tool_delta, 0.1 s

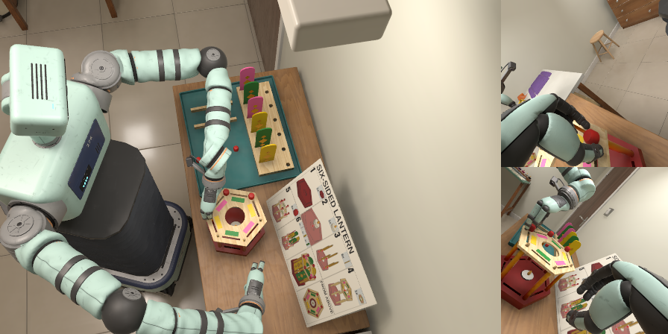R 30 1239 204, 5 95 32, 29 -32 90, 25, tips 13 21 104, 18 58 105, 3 59 105. L -104 1274 400, 0 100 0, 14 0 99, 15, tips 13 -20 105, 12 -59 106, 6 -36 61. Base. Camera 1439, 1 92 39, 100 -2 0

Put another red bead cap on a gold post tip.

R500500500500500500501t500500500i500500500m500500500 L500500496500500500502t500502500i500498500m500500501 B500500500
